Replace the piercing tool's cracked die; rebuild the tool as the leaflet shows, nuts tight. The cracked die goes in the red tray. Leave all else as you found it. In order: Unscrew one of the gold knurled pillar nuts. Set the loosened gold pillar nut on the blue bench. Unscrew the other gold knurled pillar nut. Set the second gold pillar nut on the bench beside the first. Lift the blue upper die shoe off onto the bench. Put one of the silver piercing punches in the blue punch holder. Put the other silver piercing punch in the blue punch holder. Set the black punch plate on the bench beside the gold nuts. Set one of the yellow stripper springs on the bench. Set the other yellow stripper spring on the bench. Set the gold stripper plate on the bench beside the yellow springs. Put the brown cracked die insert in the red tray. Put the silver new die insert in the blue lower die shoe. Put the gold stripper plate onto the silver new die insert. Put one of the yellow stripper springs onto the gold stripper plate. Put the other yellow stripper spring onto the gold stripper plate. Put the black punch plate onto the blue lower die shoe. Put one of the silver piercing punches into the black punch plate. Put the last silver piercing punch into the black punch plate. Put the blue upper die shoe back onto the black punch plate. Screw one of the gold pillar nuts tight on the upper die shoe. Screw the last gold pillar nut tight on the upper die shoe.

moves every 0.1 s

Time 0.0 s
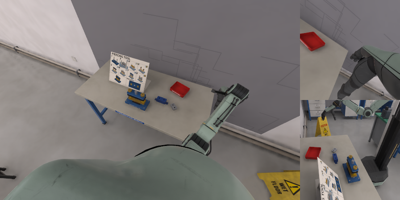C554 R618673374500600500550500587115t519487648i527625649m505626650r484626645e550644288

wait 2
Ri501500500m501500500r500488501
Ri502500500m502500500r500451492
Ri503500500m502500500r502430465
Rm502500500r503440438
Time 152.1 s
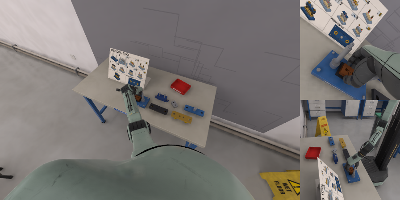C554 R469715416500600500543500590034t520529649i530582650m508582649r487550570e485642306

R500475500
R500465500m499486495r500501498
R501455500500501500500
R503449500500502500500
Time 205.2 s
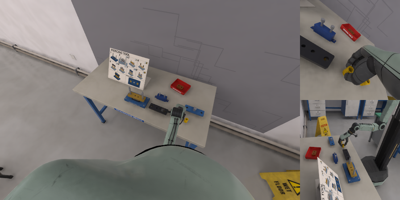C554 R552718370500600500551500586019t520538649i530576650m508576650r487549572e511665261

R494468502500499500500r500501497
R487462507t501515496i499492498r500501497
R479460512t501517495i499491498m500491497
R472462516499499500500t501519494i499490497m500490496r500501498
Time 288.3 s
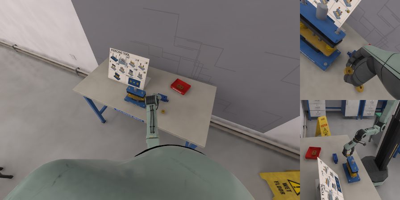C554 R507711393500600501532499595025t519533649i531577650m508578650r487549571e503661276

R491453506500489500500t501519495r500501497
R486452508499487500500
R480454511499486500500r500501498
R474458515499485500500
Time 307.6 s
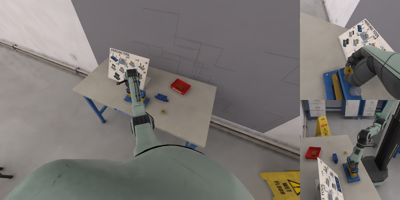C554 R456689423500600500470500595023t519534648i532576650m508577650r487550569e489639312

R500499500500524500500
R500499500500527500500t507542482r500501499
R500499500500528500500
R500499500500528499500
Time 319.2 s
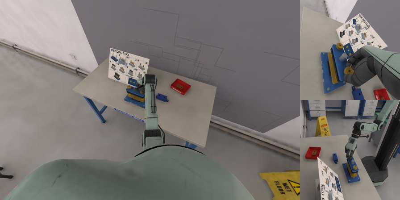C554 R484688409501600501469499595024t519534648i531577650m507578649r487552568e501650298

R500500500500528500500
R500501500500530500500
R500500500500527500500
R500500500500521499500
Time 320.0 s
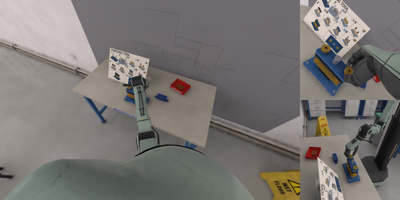C554 R484688409501600501521499598024t519534648i531577650m507578649r487552568e495651296

R498500510t500504499i500498499m500498499
R497500514500500501500t500501499i500502500m500502500
R496501517t501503499
R496501518t502506499i500504501m500504501
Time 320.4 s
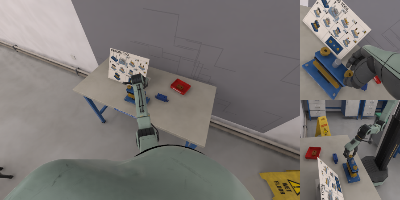C554 R482688414500600500521500598037t518521649i530576649m507578649r487552568e495648301

R498500517
R501500518t499511498i500504500m500504500
R504500519t497508498i500508500m500507500r500498504
R510500516t495501499i500511500m500510500r500499506
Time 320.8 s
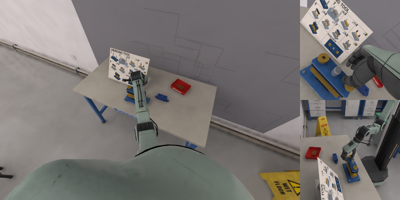C554 R482688421500600500521500598035t523528648i530581649m507583649r487551569e494644306

R515500510t495492500i500512501m501511501r500499506
R518500502t495488500i500510500m501510500r500499506
R519500495t494487500r500498505
R515501487t494485500r500499504
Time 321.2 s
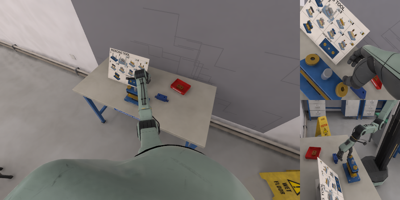C554 R488687423500600501522499598049t521526648i530595650m508595650r487549577e497643307

R509502482t494483500r500499503
R499503481t497481501
R489502483t501485500r500500501
R483501491t504493500
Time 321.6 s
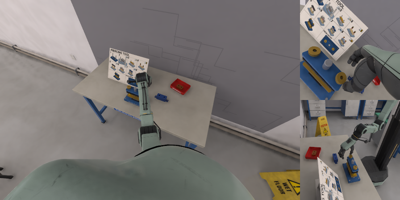C554 R488688416500600501521499598068t514509648i530595650m508596650r487548580e497648302

R482501499t504500500
R485500506t504507501
R489499512t503509501
R495499515t502511501
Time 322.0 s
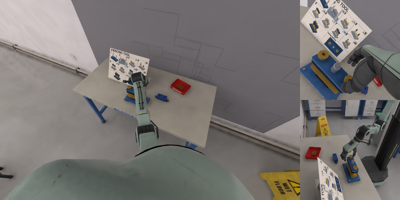C554 R482688418500600500521500598070t519507648i530595650m508596650r487548580e494646304

R502500517t502513500
R512500514t499513500
R519500509t496512500
R522500500500500500500
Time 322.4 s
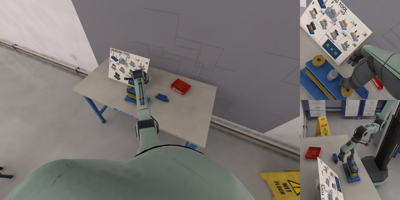C554 R485688423500600500522500598057t528519649i530595650m508596650r487548580e495642308

R521501491t489504499
R514502484t489496500
R506502481t491491500
R495502483t495487501
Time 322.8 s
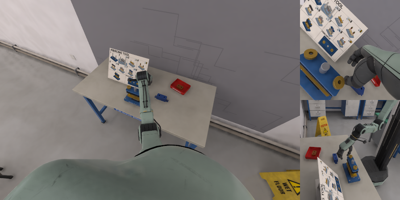C554 R490687419500600501522499598048t515528648i530595650m508596650r487548580e497646304

R487502486t499486501
R481502493t504487501
R479501501t508491501
R482500509t512497501
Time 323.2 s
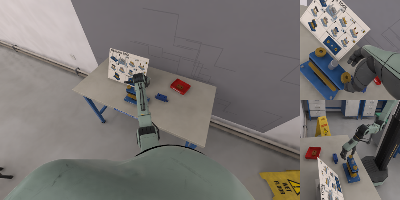C554 R484688416500600500521500598068t510509648i530595650m508596650r487548580e495647302

R489500515t511503501
R499500517t509507500
R508500516t504509500
R515500510t500509500
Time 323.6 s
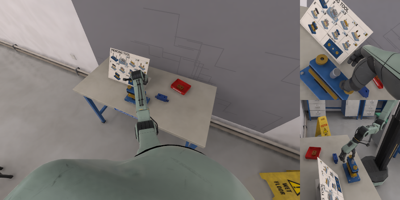C554 R483688422500600500521500598066t526510649i530595650m508596650r487548580e494643307

R519500503t497509500
R521500495t492507500
R520501488t490503500
R514501483t487495501
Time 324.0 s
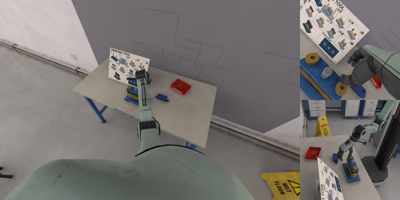C554 R489688422500600501522499597047t530529647i530595650m508596650r487548580e497644306

R504502479t485488501
R491503481t486482501
R482503487t492480501
R478503496t500483500
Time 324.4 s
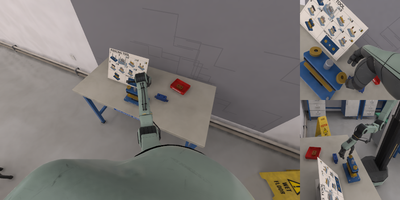C554 R487688416500600501522499598058t508518647i530595650m508596650r487548580e496648302

R478502505t507489501
R485500512t510497501
R494500516t511504501
R504500516t508509501
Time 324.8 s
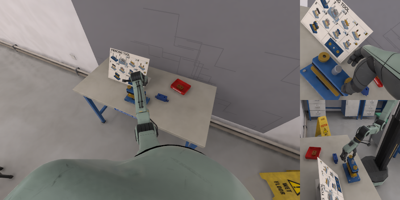C554 R481688419500600500521500598074t515503648i530595650m508596650r487548580e494644306

R512500513t505512501
R518500507t500514501
R522500500t495514500
R522501492t491512500
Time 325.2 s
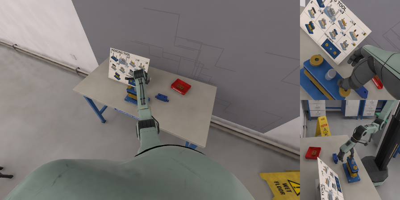C554 R486688423499600500522500597064t535513649i530595650m508596650r487548580e496643308

R519502486t488509500
R513502482t482500500
R502502480t482488501
R489504482t481481501
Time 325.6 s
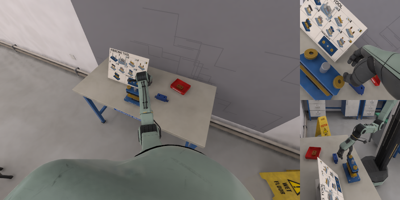C554 R489687418500600501523499597040t521536646i530595650m508596650r487548580e496647302

R481503488t488476501
R483503494t497478501
R490503498t504485501
Rt508493501
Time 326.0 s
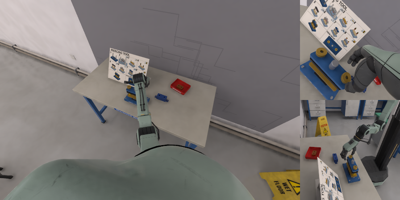C554 R485688415500600500521500598067t508510647i530595650m508596650r487548580e496648301

Rt509498501
R503499499t509506501
Rt508508501
R500500500t504509500
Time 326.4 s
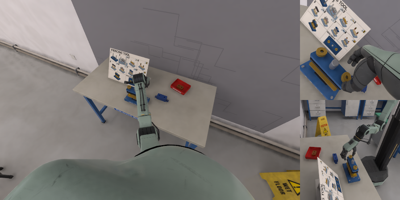C554 R485688415500600500521500598067t517510648i530595650m508596650r487548580e495648301

Rt503509500
R498500503t503509500
R493501507t503510500
R489501511t503511500
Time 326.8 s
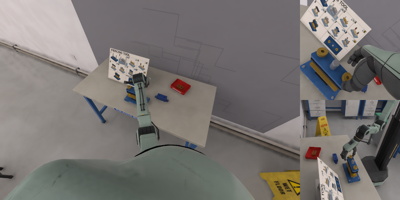C554 R484689416500600500521500598066t519510649i530595650m508596650r487548580e495647302

R491500515t503513500
R498500518t501514500
R507500516
R514500511t497508499
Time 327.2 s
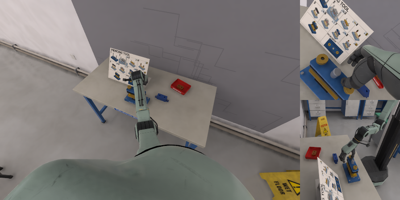C554 R483689422500600500522500598055t524522649i530595650m508596650r487548580e494643307

R517499504t495503499
R518500497t494499499
R515501491t494495500
R513502487t495492501
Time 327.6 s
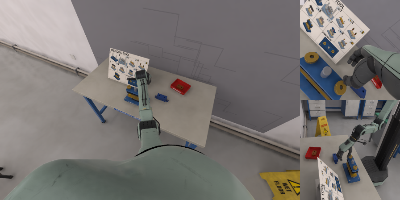C554 R489688422500600500522500598048t521529647i530595650m508596650r487548580e497644307

R514502486t496488501
R512502488500499500500t498486501
R505501493500497500500t501493500
R499500496500496500500t502498500
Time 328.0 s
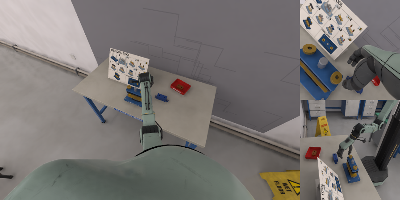C554 R493689418500600501519499598061t517516648i530595650m508596650r487548580e499647303

R497500497500493500500t503501500
R495500496500491500500
R495499495500490500500
R494500495499490500500
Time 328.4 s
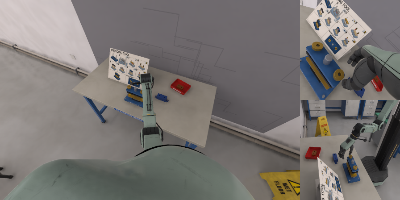C554 R491689416500600501507499600060t519516648i530595650m508596650r487548580e500649301

R494500495499490500500
R494500495500490500500
R494500495500490501500
R495500494500490501500
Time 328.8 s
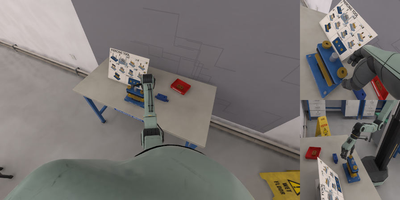C554 R488689413500600500491500600060t520516648i530595650m508596650r487548580e501649300

R495500494500489500500
R494500495500489500500
R494500496500490500500
R495500495500491500500
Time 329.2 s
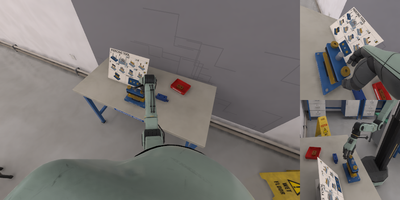C554 R486689411500600500475500597060t520516648i530595650m508596650r487548580e502650299

R495500495500491501500
R496500496500492501500
R497500498500495500500
R498500499499497500500
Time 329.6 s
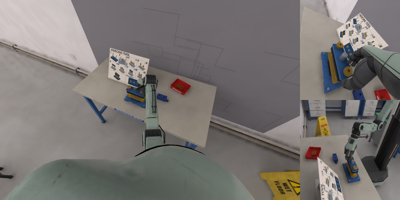C554 R484689410500600501465499593060t520516648i530595650m508596650r487548580e502650299

hold
hold
hold
Rt500504500i500496500m500496500
Rt500505500i500495500m500495500
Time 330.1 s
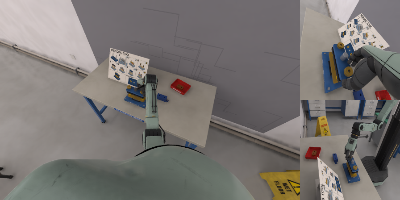C554 R484689409500600500463500593059t520517648i530595650m508595650r487548580e502650299

hold
Rt500504500i500496500m500495500
Rt500503500i500496500m500495500
Rt500503500i500496500
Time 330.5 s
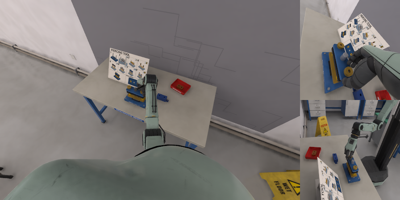C554 R484689409500600500463500593047t520522648i530589650m508589650r487548580e502650299

Rt500503500i500496500m500495500
Rt500504500i500496500m500496500
Ri500496500m500496500
Rt500504500i500496500m500496500
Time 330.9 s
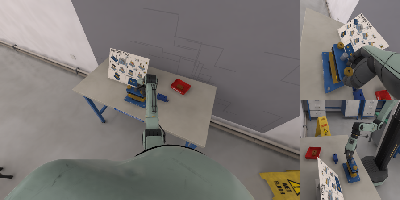C554 R484689409500600500463500593039t520526648i530584650m508584650r487548580e502650299

Rt500504500i500496500m500496500
Ri500496500m500496500
Rt499504500i500496500m500496500
Rt499504500i500496500m500501500
Rt500504500i500496500m500501500
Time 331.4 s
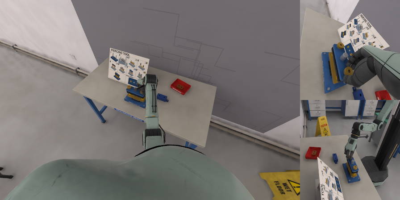C554 R484689409500600500463500593029t519531649i531578650m508580650r487548580e502650299

Rt500502500i500499500m500498500
Rt502519495i499492498m499489497r500500497
Rt503529490i498486495m499484494r500500496
Rt502527491m499487495
Rt503530490i498486495m500486494r500500496
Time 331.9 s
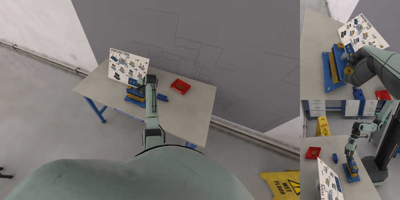C554 R484689409500600500463500593024t520534648i531577650m508578650r487548576e502650299

Rt503530489i498485495m500485494
Rt503531489r500500497
Rt503532488i498484495m499484493r500501497
R500499500500504500500r500501497
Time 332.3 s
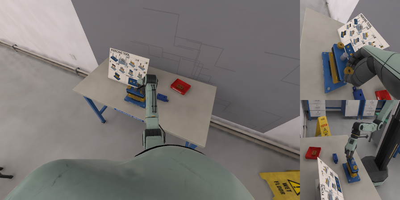C554 R484689409500600500463500593024t520534648i531577650m508578650r487549572e502650299

R500499500500511500500t503533487i497484494r500501497
R500499500500518500500t503534487i497483494m499483493r500501497
R500499500500524500500t504536486i497482494
R500499500500527499500t505540483i497480493m499480491r500501498
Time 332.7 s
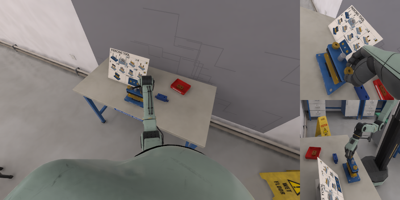C554 R484689409499600500488500599024t519534648i531576649m507578650r487550569e500651297

R500499500500527499500r499502499
R500499500500527500500t506540483
R501499500500528500500i497480492
R501499500500524499500
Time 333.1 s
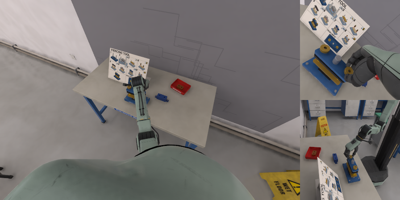C554 R484689409499600500531500595023t518535648i531576650m507577649r486552568e495651297

R501499500500518499500
R501499500500511500500
hold
hold
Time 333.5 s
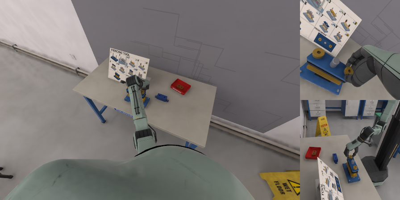C554 R484689409499600500547500588023t518535648i531576649m507577649r486552568e492650298

R501499500500506500500
R501499500500514500500
R501499499500521500500
R501499499499524499500
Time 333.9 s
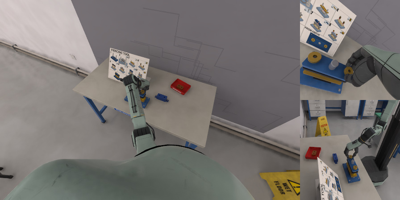C554 R484689409499600501564500577023t518535648i532576649m507577649r486552568e490647301

R501499500499522499500
R501499499500517500500t507540482i496480492
R501499499500509500500
hold
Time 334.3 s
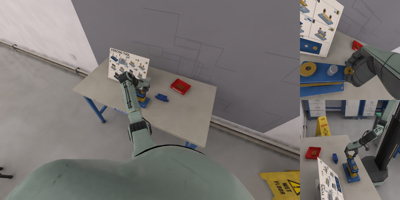C554 R484689409500600500581500559023t518535648i531576649m507577649r486552568e486643306

hold
Rt506531489i497484495m500485494
Rt502511497i499495498m500495498
Rt500499500i500501500m500501500
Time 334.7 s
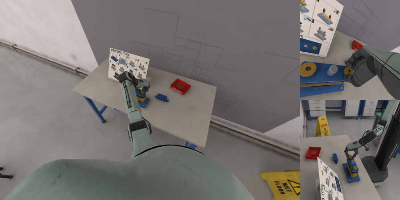C554 R484689409500600500581500558024t518534648i531577649m507577650r486552568e486643306

R501499499500498500500
R501499499500490500500
R500500499500481500500t500501500i500501500m500501500
R500500499500472500500t499499500i500503500m500503500
